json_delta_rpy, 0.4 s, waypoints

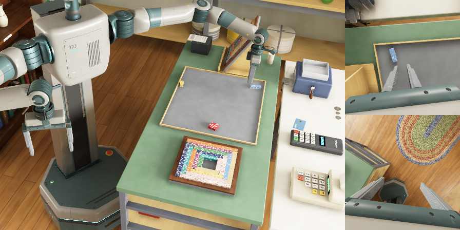R 491 -360 271, -1 0 -100, -47 -88 0, 128. L 455 808 84, -2 -2 -100, 64 -77 1, 29. Base. Camera 1557 -725 1341, -57 51 -64, 64 77 4

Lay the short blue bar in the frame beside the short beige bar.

{"right": {"position": {"x": 0.0, "y": -0.2, "z": -0.2}, "rotation": {"roll": 0.1, "pitch": 0.1, "yaw": 0.0}}, "left": {"position": {"x": 2.3, "y": 47.1, "z": -35.4}, "rotation": {"roll": 1.2, "pitch": -0.8, "yaw": 5.5}}}
